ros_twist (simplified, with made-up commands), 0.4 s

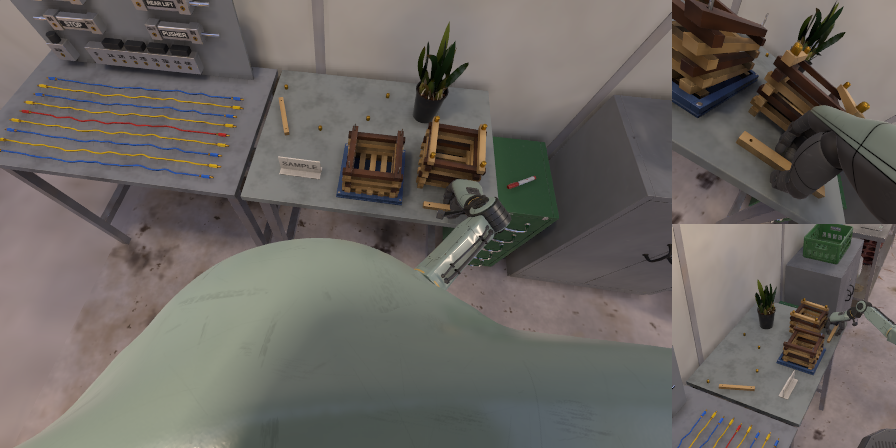R 492 -458 21, 8 -3 -100, 93 -35 9, 28, tips 20 33 148, 31 80 150, 8 80 150, -14 48 80. Base. Camera 91 -12 878, 43 -8 -90, -19 -98 0

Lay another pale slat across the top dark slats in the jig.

twist: {linear: {x: 0.000, y: 0.000, z: 0.000}, angular: {x: 0.00, y: 0.00, z: 0.00}}
gripper: {position: 0.017}
thumb: {thumb_x: -0.001, thumb_y: 0.019, thumb_z: 0.003}
index: {index_x: -0.008, index_y: -0.020, index_z: -0.005}
middle: {middle_x: -0.003, middle_y: -0.021, middle_z: -0.005}
ring: {ring_x: 0.000, ring_y: 0.000, ring_z: 0.000}
cmd_vel: {linear: {x: 0.000, y: 0.000}, angular: {z: 0.000}}
